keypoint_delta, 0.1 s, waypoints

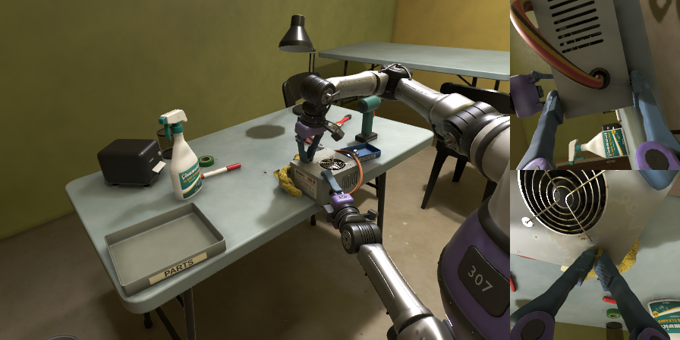R 122 447 872, -11 98 16, -83 0 -56, 2. L 164 505 776, -18 1 98, 0 100 -1, 89. Camera 548, -3 48 88, 100 7 0

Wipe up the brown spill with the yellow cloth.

R500500479494500496502500501 L500499500501493500501510501
